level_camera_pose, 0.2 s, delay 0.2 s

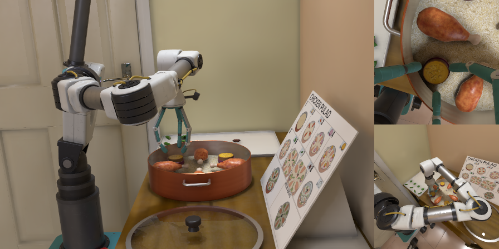R -66 463 1460, 0 100 0, -24 0 -97, 56, tips 0 -36 199, 26 16 200, -32 18 200. Base. Camera 549, -2 25 97, 100 7 0
R483616615500600500476500403056t500500500i500500500m500500500 B500500500

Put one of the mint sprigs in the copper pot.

R484605633500600499433499426058i504502500m501500500
